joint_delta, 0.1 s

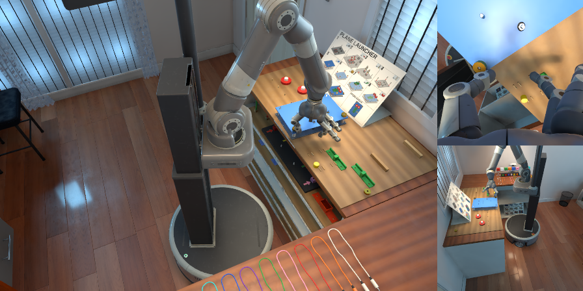R joints -21 21 3 132 -13 30 38, 427 150 881, 3 -1 -100, 95 -30 3, 72, tips 0 -43 175, 30 125 157, 0 53 178, -30 125 157. Torso joints 757. Base. Camera 86 -848 1955, -5 65 -76, 100 1 -5

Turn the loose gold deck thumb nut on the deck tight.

R485487499526500488519512t500487501i500500500m500499500r500500500
